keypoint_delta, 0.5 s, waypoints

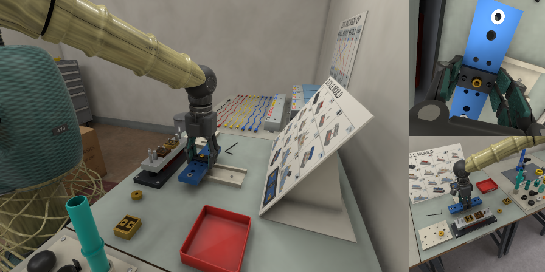R -14 322 543, -1 100 1, 92 1 -38, 56. Camera 372, -1 41 91, 100 2 0

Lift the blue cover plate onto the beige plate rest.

R500513502510500495492499503
